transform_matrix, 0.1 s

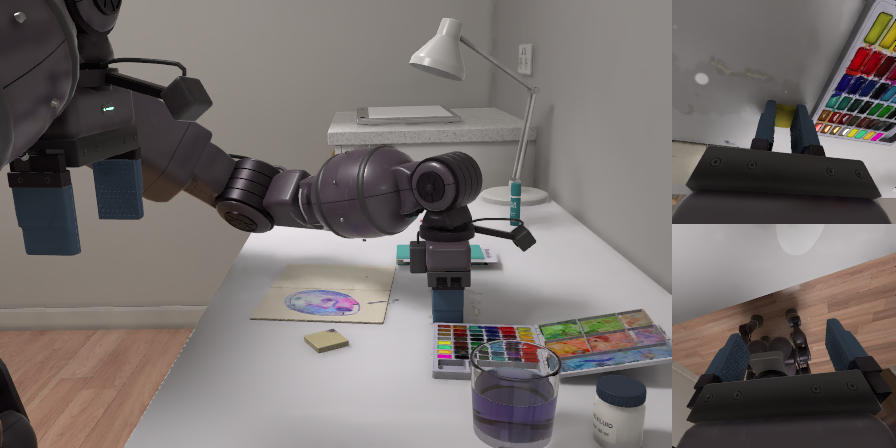R 586 -174 879, 0 0 -100, 0 -100 0, 94. L 868 185 665, 2 -1 -100, 5 -100 1, 21. Camera 863 -645 1005, -16 95 -26, 99 16 -3
right matrix: 1.000 0.000 0.002 0.586 0.000 -1.000 -0.003 -0.174 0.002 0.003 -1.000 0.879; gripper: 0.094
left matrix: 0.999 0.052 0.016 0.868 0.052 -0.999 -0.010 0.185 0.016 0.011 -1.000 0.665; gripper: 0.021

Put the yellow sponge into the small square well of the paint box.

left matrix: 0.999 0.051 0.014 0.859 0.051 -0.999 -0.010 0.185 0.014 0.011 -1.000 0.665
